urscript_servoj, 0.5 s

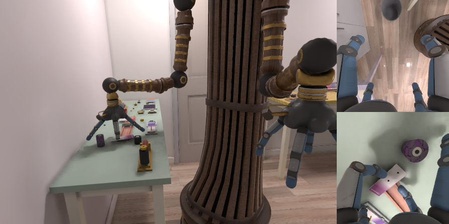R joints -4 2 21 95 -1 -97 102, 536 -372 25, -1 0 -100, -48 -88 0, 48, tips 0 -34 163, 146 0 158, 0 34 163, -145 0 159. L joints 24 4 6 110 0 -114 61, 492 466 147, 0 0 -100, 0 -100 0, 195, tips 0 110 179, 110 0 179, 0 -110 179, -110 0 179. Torso joints 568. Base. Camera 1095 537 445, -70 -65 -27, -67 74 -4
servoj([-0.0698, 0.0428, 0.3673, 1.6527, -0.0125, -1.6977, 1.7745]) # right
rq_move(192) # right
set_thumb([0.000, -0.034, 0.163]) # right
set_index([0.146, 0.000, 0.158]) # right
set_middle([0.000, 0.034, 0.163]) # right
set_ring([-0.145, 0.000, 0.159]) # right
servoj([0.4109, 0.0693, 0.0970, 1.9165, -0.0062, -1.9847, 1.0603]) # left
rq_move(0) # left
set_thumb([0.000, 0.110, 0.179]) # left
set_index([0.110, 0.000, 0.179]) # left
set_middle([0.000, -0.110, 0.179]) # left
set_ring([-0.110, 0.000, 0.179]) # left
set_torso([0.568])
set_base([0.000, 0.000, 0.0000])

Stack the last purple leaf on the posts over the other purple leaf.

servoj([-0.0705, 0.0381, 0.3661, 1.6372, -0.0105, -1.6715, 1.7725]) # right
rq_move(194) # right
set_thumb([0.000, -0.032, 0.163]) # right
set_index([0.146, 0.000, 0.157]) # right
set_middle([0.000, 0.032, 0.163]) # right
set_ring([-0.146, 0.000, 0.158]) # right
servoj([0.4106, 0.0700, 0.0968, 1.9155, -0.0064, -1.9847, 1.0607]) # left
set_base([0.000, 0.000, 0.0004])
